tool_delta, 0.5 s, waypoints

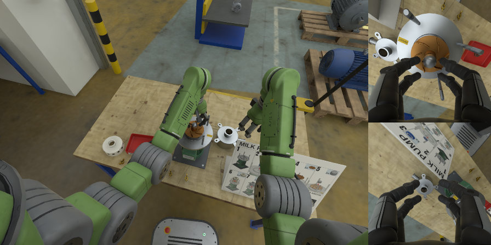R 271 594 368, 0 100 0, -88 0 -48, 36, tips 18 -26 147, 18 26 147, -18 26 147, -18 -26 146. L 44 653 446, 1 100 0, -99 0 -13, 36, tips 18 26 146, 18 -26 147, -18 -26 146, -18 26 146. Base. Head 6 56. Camera 1658, 0 83 56, 100 0 0

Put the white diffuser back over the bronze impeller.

R500500500500500500501t500500500i500500500m500500500r500501500 L511516500500499364499t500500500i500500500m500501500r500499500 B500500500
